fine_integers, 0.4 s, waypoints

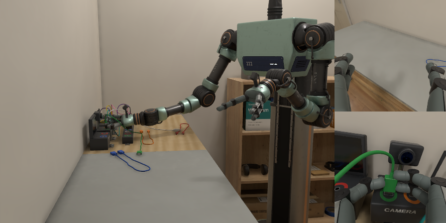R 677 -513 884, 85 -51 -12, -48 -86 18, 12, tips 0 -16 130, 12 12 130, -12 14 131. L 532 236 1035, 91 0 -41, 0 -100 0, 126, tips 0 75 145, 12 -74 147, -12 -74 147. Base. Camera 1351 1014 1228, -56 -81 -17, -82 57 -1
67710,-51344,88421,20264,-3589,17021,1202,0,-1571,12956,1152,1239,12997,-1151,1442,13105,53199,23561,103494,26401,31,17011,12610,0,7512,14545,1151,-7406,14654,-1152,-7406,14654,0,0,0

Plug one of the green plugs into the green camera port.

67617,-51245,88026,20277,-3586,17009,0,0,330,11654,1152,-62,12197,-1151,-355,12108,53183,23534,103503,26401,32,17010,12610,0,7515,14544,1151,-7410,14652,-1151,-7410,14652,17,-138,-4
